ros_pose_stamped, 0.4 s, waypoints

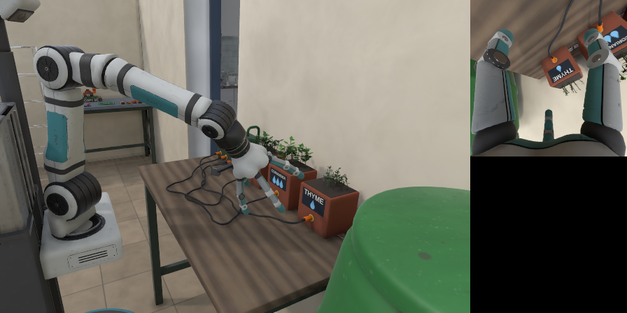R 535 -289 981, 61 -1 -79, 79 0 61, 158, tips 0 -90 147, 86 -28 147, 53 73 147, -53 73 147, -86 -28 147. Base. Camera 95 -908 1338, 45 83 -34, 88 -47 2
pose: {position: {x: 0.5346, y: -0.2894, z: 0.9808}, orientation: {x: 0.670, y: 0.668, z: 0.228, w: 0.231}}
gripper: {position: 0.1581}
thumb: {thumb_x: 0.0000, thumb_y: -0.0901, thumb_z: 0.1465}
index: {index_x: 0.0857, index_y: -0.0280, index_z: 0.1468}
middle: {middle_x: 0.0526, middle_y: 0.0730, middle_z: 0.1469}
ring: {ring_x: -0.0528, ring_y: 0.0731, ring_z: 0.1466}
little: {little_x: -0.0857, little_y: -0.0276, little_z: 0.1469}
base: {forward: 0.0000, left: 0.0000, turn_left: 0.000}

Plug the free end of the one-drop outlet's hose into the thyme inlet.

finished: true
